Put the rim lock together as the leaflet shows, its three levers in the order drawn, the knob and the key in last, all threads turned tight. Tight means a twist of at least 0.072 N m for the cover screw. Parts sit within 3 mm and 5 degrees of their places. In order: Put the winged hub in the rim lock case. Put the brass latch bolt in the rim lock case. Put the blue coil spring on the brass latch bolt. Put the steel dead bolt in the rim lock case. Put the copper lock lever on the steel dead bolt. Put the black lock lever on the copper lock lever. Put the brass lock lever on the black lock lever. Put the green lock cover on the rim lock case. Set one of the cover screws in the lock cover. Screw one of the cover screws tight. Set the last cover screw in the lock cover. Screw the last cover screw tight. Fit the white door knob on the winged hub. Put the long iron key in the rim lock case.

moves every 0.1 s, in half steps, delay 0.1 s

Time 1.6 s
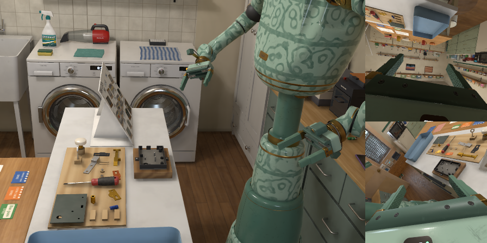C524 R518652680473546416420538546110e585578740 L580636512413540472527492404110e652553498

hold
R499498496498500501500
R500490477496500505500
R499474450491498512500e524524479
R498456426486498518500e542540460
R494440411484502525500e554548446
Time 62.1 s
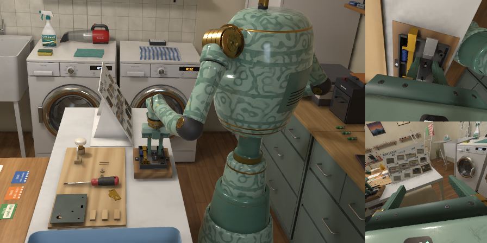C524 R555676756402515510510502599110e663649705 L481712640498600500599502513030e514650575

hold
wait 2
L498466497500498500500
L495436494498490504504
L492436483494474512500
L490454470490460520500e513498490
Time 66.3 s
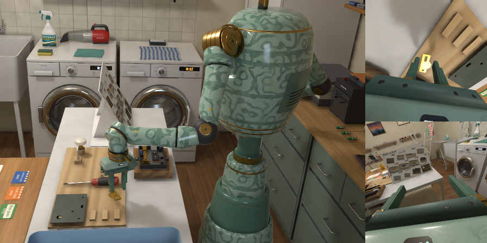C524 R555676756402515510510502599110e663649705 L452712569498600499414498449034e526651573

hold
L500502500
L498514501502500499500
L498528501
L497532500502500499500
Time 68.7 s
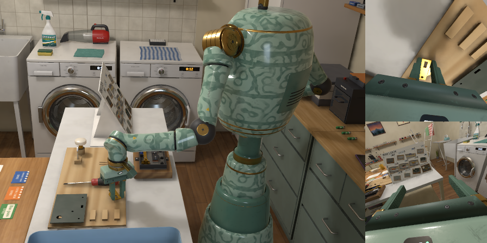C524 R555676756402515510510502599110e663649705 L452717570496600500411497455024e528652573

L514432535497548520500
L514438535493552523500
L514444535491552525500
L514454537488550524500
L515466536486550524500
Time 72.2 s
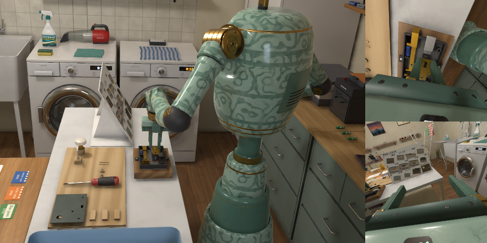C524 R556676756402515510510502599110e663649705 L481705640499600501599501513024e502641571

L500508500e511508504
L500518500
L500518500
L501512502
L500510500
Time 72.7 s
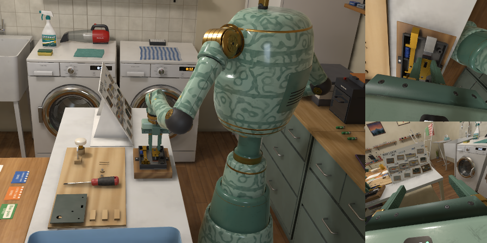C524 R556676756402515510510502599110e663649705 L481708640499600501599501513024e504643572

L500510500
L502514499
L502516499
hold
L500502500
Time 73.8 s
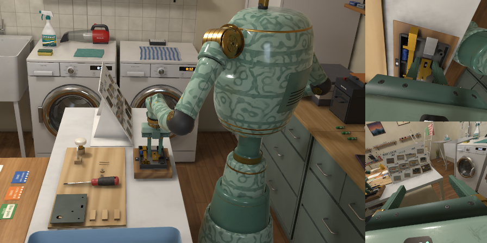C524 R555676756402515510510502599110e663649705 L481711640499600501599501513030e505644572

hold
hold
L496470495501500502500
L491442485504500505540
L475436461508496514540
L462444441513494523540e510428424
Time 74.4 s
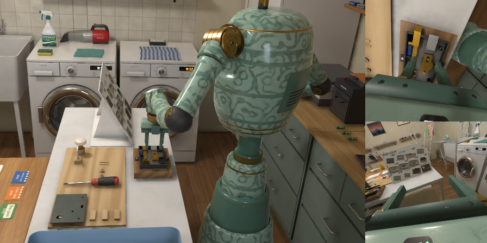C524 R555676756402515510510502599110e663649705 L478702636494600504599505515070e503637566

L456462430506494531540e525436430
L455482426494494532500e527452449
L451494424485492529500e520470470
L450498422478490524500
L446500413479488519500
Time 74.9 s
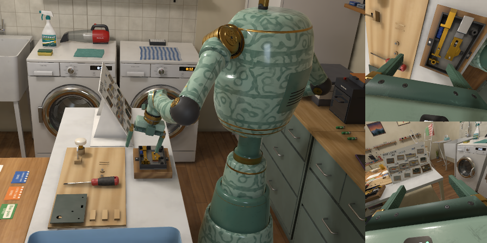C524 R556676756402515510510502599110e663649705 L466697618469595498593531520110e508625554

L445500409485490514500
L450500419495492509500
L461498437503494508500
L478498464505498504500
L493498488
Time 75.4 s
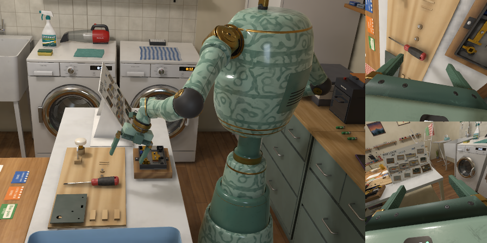C524 R556676756402515510510502599110e663649705 L455697600462592493589538524110e510616548

hold
hold
hold
L502500499
B497502497
B491506492
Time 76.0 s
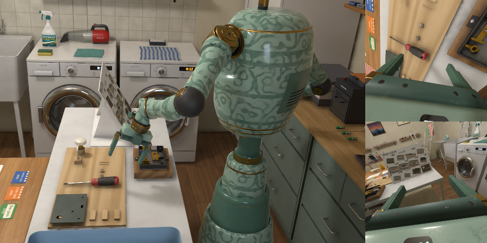C524 R556676756402515510511502599110e663649705 L455697600462592493589538524110e510616547

B484511486
B478515481
B473519476
B469522472
B466524469
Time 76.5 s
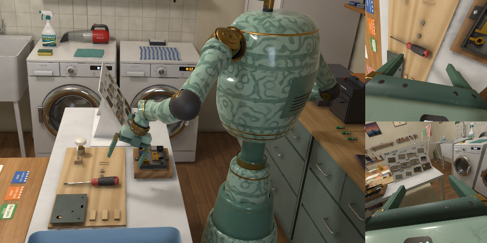C524 R567676743403515517518502598110e670649684 L454697595462592495591539517110e506616539

B464526468
B464526468
B464526468
B466524469
B469522472
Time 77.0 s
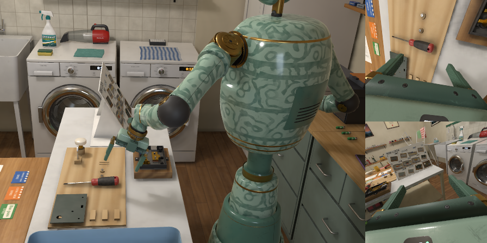C524 R581676721405515529529502596110e677649651 L453697588461592500592538506110e497616526

B473519476
B479515481
B485511487
B491506493
hold
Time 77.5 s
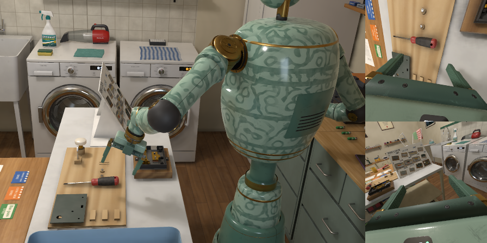C524 R588676709407515534535502594110e679649633 L451697584462592503592538501110e492616519

hold
hold
hold
hold
hold
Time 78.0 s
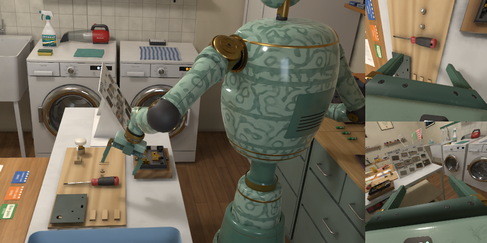C524 R588676709407515534535502594110e680649633 L451697584462592502592538501110e492616519

hold
L485500487490496500500
L468500469478492501500
L448498452474490500500
L434498437476488496500
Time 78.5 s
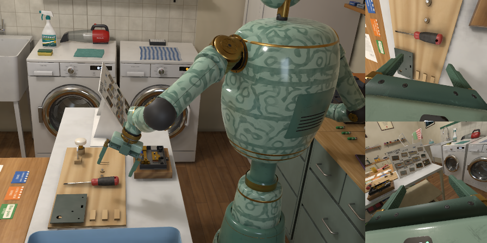C524 R588676709407515534535502594110e680649633 L445697578461592490592539500110e488615522

L426498431493490488500e487478500
L426500431511494481500e521500484
L432506431521494479500e528512484
L434514434526494478500
L434528437522494473500
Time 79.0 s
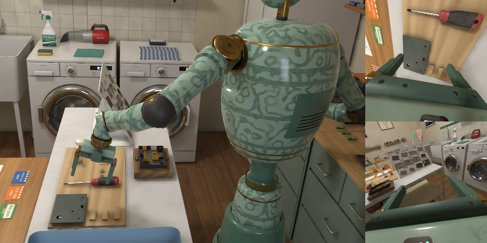C524 R588676709407515534535502594110e679649633 L425700559481598497598519510110e488614521

L434540440515494471500
L444544450506496475500
L462542464499496483500
L484528482497498490500
hold
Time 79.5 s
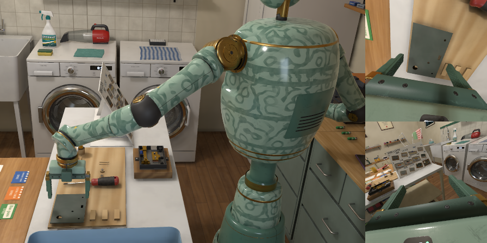C524 R588676709407515534535502594110e680649633 L414709549499600501599501514110e478621536

L502502499
hold
L500504500
L501516502
L505530504500502500500
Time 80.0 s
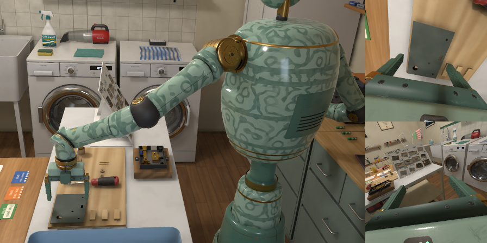C524 R588676709407515534535502594110e680649633 L414711549499600500599501513110e478622537

L505536504
L501532502
L500526500
L500520500498500501500
hold
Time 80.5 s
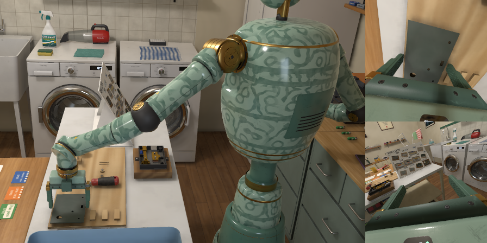C524 R588676709407515534535502594110e680649633 L414718549499600500599501513110e478628542

L500504500
hold
L502500499500500500460
L500498500500500500460
L500498500500500500460
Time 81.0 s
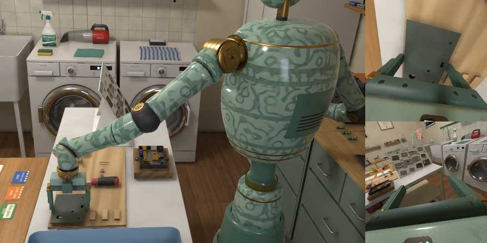C524 R588676709407515534535502594110e680649633 L415719549499600500599501513106e478629543

L500498500500500500490
L500498500500500500490
L500498500500500500490
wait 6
L500496500
hold
hold
L509470511504500505500
L520446525506500508500
L537432545507500512500e535448418
L548430562511500517500e547458423
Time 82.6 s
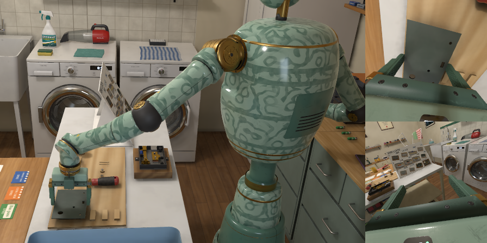C524 R588676709407515534535502594110e679649633 L417712553494600502599505513106e482621531

L553432568511500521500e551466432
L556442573510500525500
L559460576505500526500
L561476582504500528500
L562490584501500524500e536542500
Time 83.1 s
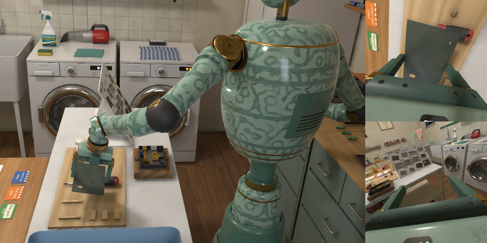C524 R588676709407515534535502594110e679649633 L432699571473596509596526514106e495618519

L563496585497500520500e527554515
L563498585494498512500
L563498588494498502500
L563498588495500496500
L564498587494500492500
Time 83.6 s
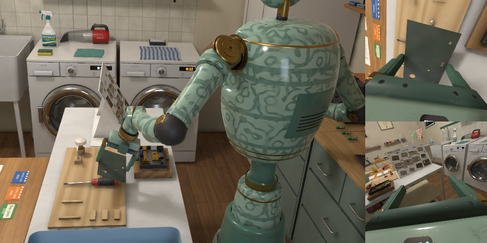C524 R588676709407515534535502594110e679649633 L448698594461592504591538514106e496632527

L567498587493500485500
L568496589494500479500e492564582
L568498591496500472500e497562588
L568500591500500467500
L568504589502500466500
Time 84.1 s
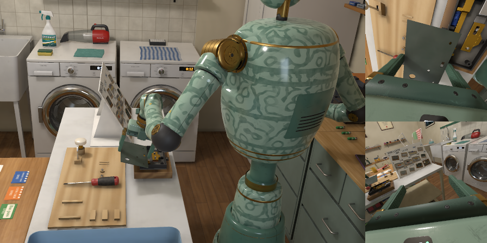C524 R588676709407515534535502594110e680649633 L466698617477597499597523513106e494647549

L565510584503500468500
L550528565503500475500
L532542538503500485500
L515530516
L505510504
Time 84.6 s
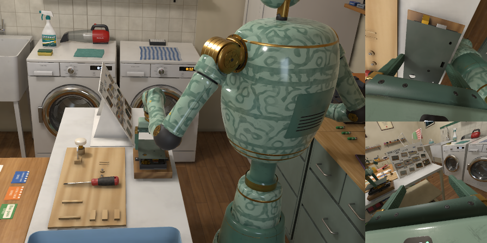C524 R588676710407515534535502594110e680649633 L478705633498600501599501513106e496654562

hold
hold
L500498497
hold
L500502497
L500508500e508506504
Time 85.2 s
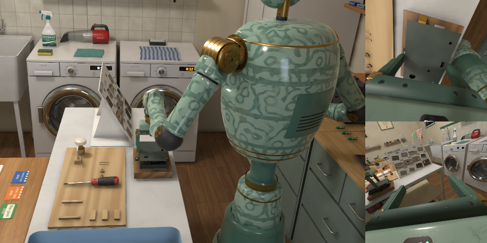C524 R588676710407515534535502594110e680649633 L479705633499600501599501513106e496654562

L500512500499500498500
L500510500
L500506500
L500506500
L502506499
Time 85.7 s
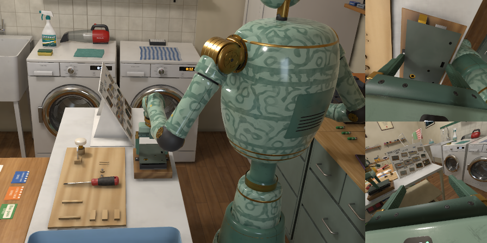C524 R588676710407515534535502594110e680649633 L478708633499600500599501513106e498655563

hold
hold
hold
L500500500500500500510
hold
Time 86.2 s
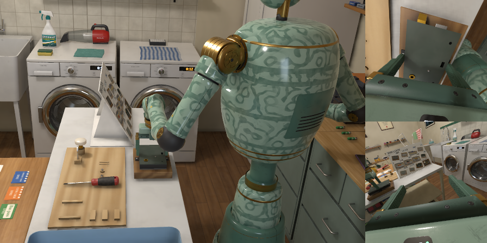C524 R588676709407515534535502594110e680649633 L478709633499600500599501513110e498655563

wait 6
L499500498
hold
hold
hold
L492468496501496502500
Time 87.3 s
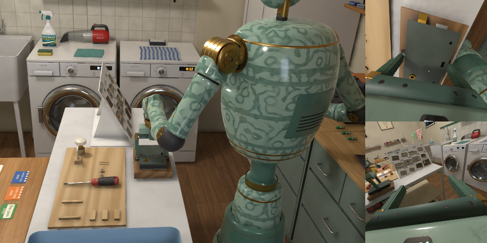C524 R588676709407515534535502594110e680649633 L478709633499600500599501513110e498655563

L478440491504490505460
L459446483507480509460
L443472476513472513460e499488466
L435488472515468516460e511492461
L435496472516470521460
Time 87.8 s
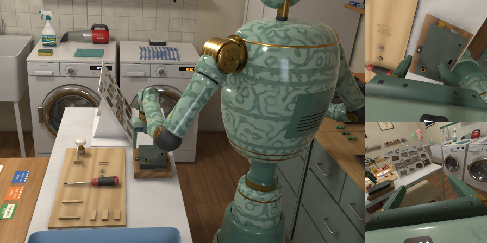C524 R588676709407515534535502594110e680649633 L467700628490599508594507532056e496651555

L438498475516470521464
L438500475515470519500
L436500473505470506500
L438500472498470491500
L438500475493470481500
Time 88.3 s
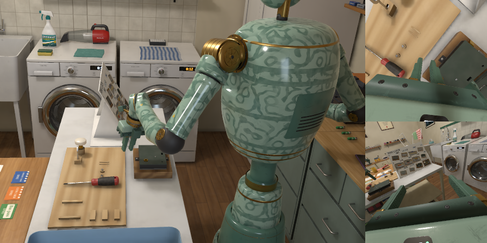C524 R588676709407515534535502594110e679649633 L451700621479597511581511557020e496650551

L439506476492472476500
L438520475492470476500
L438534472493470481500
L447546478493474485500
L462550484495480491500
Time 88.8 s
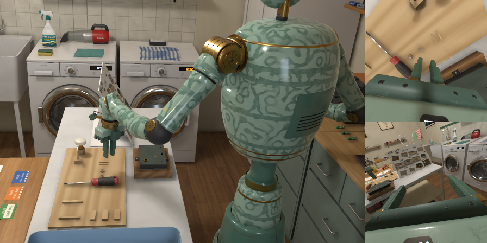C524 R588676709407515534535502594110e680649633 L434706615497600501565501576020e487647563

L481534492
L495512496
hold
hold
L496512498500498500500
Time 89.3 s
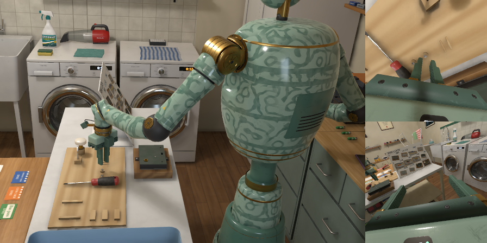C524 R588676709407515534535502594110e680649633 L432711614498600500561501579020e486647565

L493526498
L496530498502500499500
L500526500
L500522500
L500518500
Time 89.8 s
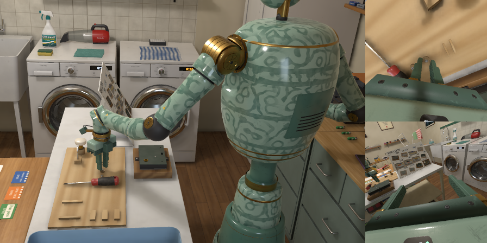C524 R588676709407515534535502594110e679649633 L431718614499600500561500579020e486648568

hold
hold
hold
L500500500500500500493
hold
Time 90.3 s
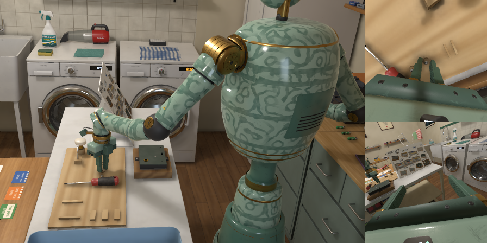C524 R588676709407515534535502594110e679649633 L431719613499600500561500579013e486648568

L500500500500500500495
hold
L502498499500500500497
hold
hold
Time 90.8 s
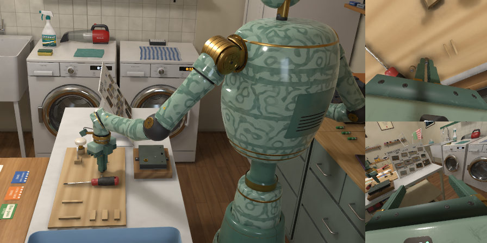C524 R588676709407515534535502594110e679649633 L431719613499600500561500579008e486648568

L500500500
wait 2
L510472507498494504500
L522444516496488508500e515508483
L542434528494478515500e528518484
L559440538495468519500e538526491
L570452545503462523500
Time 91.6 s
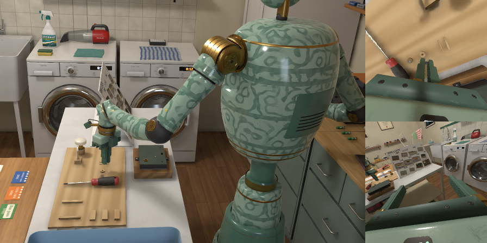C524 R588676709407515534535502594110e680649633 L437708618491600497551507586008e492651565

L571466546516460523500
L570482545526464518500
L566494540533468510500
L562500538533470500500
L559500538529472488500
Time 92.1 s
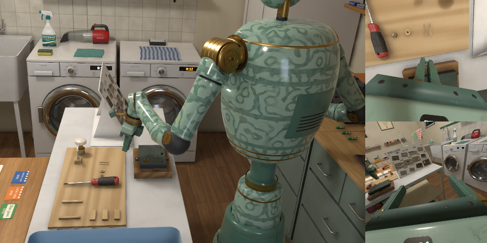C524 R588676709407515534535502594110e680649633 L457702630476596513518491598008e508659561

L558500539520472477500
L561500539511470469500
L565498541499468466500
L568498546490466467500
L572500548483462478500
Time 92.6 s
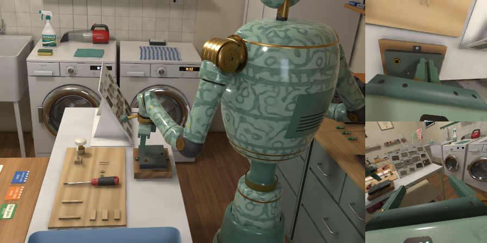C524 R588676709407515534535502594110e680649633 L471702639495598517489483598008e517663574

L572500548476462488500
L559510538478470497500
L540518525486480501500
L520516510494490502500
hold
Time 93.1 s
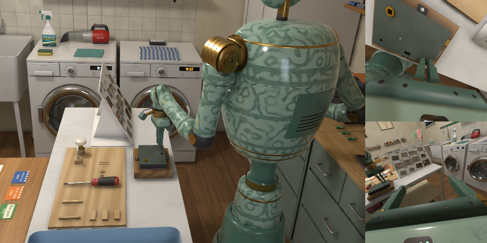C524 R588676710407515534535502594110e680649633 L486705649500600501462499593008e526664589

L500500500
L500498500500500500500
hold
hold
L500500500500488500500
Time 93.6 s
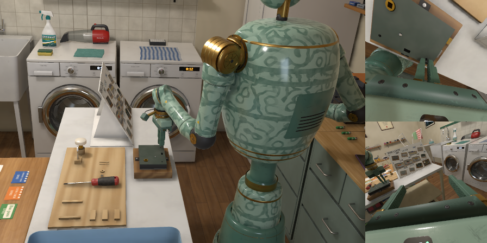C524 R588676710407515534535502594110e680649633 L486705649499600501462499592008e526664589

L500500500500478500500
L500500500500474500500
L500500500500474500500e508498504
L500502500500474500500
L500502500500474503500
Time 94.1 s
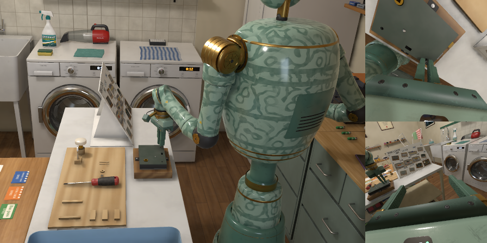C524 R588676710407515534535502594110e679649633 L486705649499600501444499583008e529664591

L500500500500474503500
L500500500500476500500
L500504500500484500500
L500508500
L500510500
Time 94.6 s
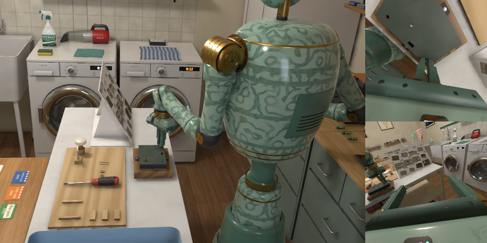C524 R588676710407515534535502594110e679649633 L486706649498600501429498571008e532664592

L500510500
L502506499
hold
L500500500
hold
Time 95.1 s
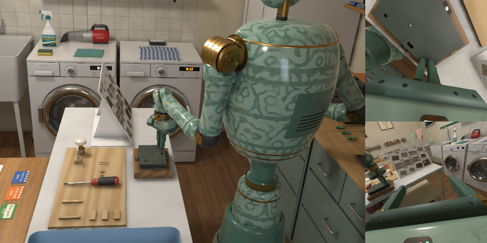C524 R588676710407515534535502594110e679649633 L486708649498600501429498571008e531664591

L500500500500506500500
L500498500500544500500e473502481
L499498498500586500500
L499498498500608500500
L497498500500612500500e433492463
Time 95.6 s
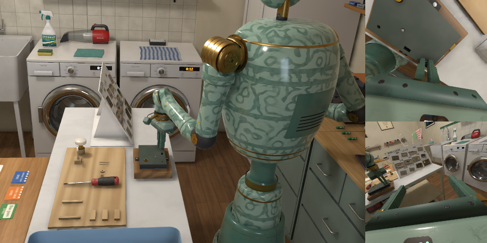C524 R588676710407515534535502594110e680649633 L486708649498600501463499593008e523664586

L497498500500612500500
L497498500500612500500
L497498500498612501500
L496498501498612501500
L496498501500612500500
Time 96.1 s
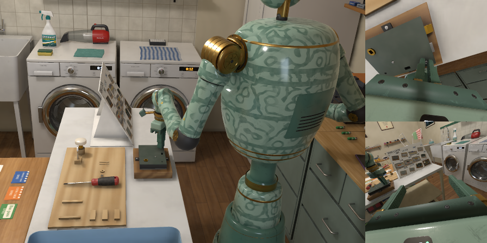C524 R588676709407515534535502594110e680649633 L486708649499600501560500580008e507660579

L496498501500612500500
L496498501501612502500
L496498501500612503500
L496498501498612501500
L496498501498612501500
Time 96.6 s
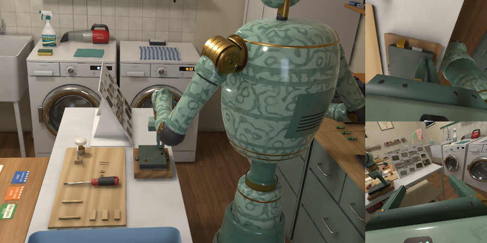C524 R588676709407515534535502594110e680649633 L486708648498600501600502491008e495655576

L497498500500612500500e470482498
L497498500500612500500
L497498500500612500500
L497498500500612503500
L497498500498612501500e480484500
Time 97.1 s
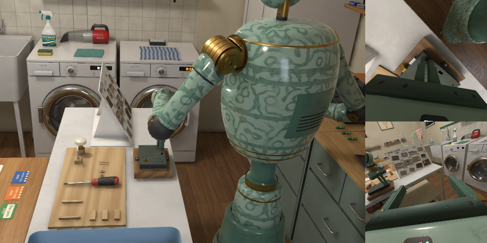C524 R588676710407515534535502594110e680649633 L486708649499600501544501410008e487650576

L497496500498612501500
L497496500500612500500
L497496500500610500500
L499496498498610501500
L498496497498612501500e486490501
